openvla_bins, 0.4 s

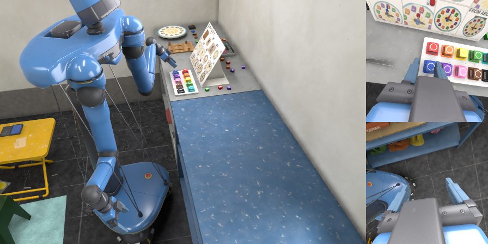R -257 431 1336, 47 65 59, 11 63 -77, 94. L -61 -400 2106, 65 52 56, 16 62 -76, 41. Base. Camera 1884, -4 -77 -63

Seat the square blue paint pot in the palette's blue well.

128 128 128 128 128 128 255 119 67 142 131 136 118 219 128 128 128
